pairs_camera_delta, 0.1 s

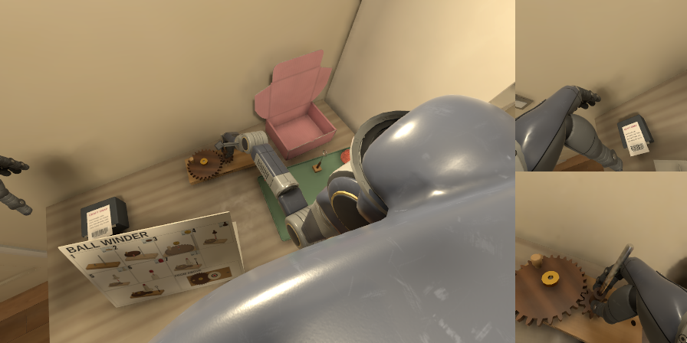R -130 -79 854, -32 52 79, -35 -84 41, 14, tips 15 32 124, 24 60 125, 6 61 125, -10 43 56, -22 42 51. L -501 34 439, 0 47 88, 55 74 -39, 96, tips 15 12 123, 21 -106 124, 4 -106 125, -13 -107 122, -28 -104 102. Base. Head -33 62. Camera 795, 0 -47 -88

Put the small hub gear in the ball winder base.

R: position x=+0 y=+0 z=+0 grip=-14 thumb thumb_x=+3 thumb_y=+17 thumb_z=-6 index index_x=-2 index_y=-9 index_z=-3 middle middle_x=+0 middle_y=-8 middle_z=-4 ring ring_x=+0 ring_y=+0 ring_z=+0 little little_x=+0 little_y=+0 little_z=+0 | L: position x=+0 y=+0 z=+0 rotation rx=+0.0 ry=-0.1 rz=+0.0 | base forward=+0 left=+0 turn_left=+0.0
